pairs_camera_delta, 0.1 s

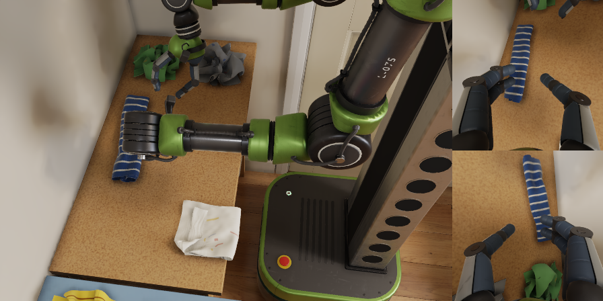R -146 -160 1117, -44 80 40, -89 -34 -29, 41, tips 0 -29 145, 12 28 147, -12 28 146. L -165 -42 1026, -36 -10 93, 91 16 37, 40, tips 0 30 146, 12 -28 147, -12 -28 147. Base. Camera 1697, -3 -57 -82

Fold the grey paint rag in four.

R: position x=+29 y=-28 z=+21 rotation rx=+5.8 ry=+3.5 rz=+1.0 grip=+1 thumb thumb_x=+0 thumb_y=+0 thumb_z=+0 index index_x=+0 index_y=+1 index_z=+0 middle middle_x=+0 middle_y=+0 middle_z=+0 | L: position x=+25 y=-3 z=-5 rotation rx=+9.9 ry=+0.3 rz=-6.7 grip=+1 thumb thumb_x=+0 thumb_y=+0 thumb_z=+0 index index_x=+0 index_y=-1 index_z=+0 middle middle_x=+0 middle_y=-1 middle_z=+0 | base forward=+0 left=+0 turn_left=+0.0
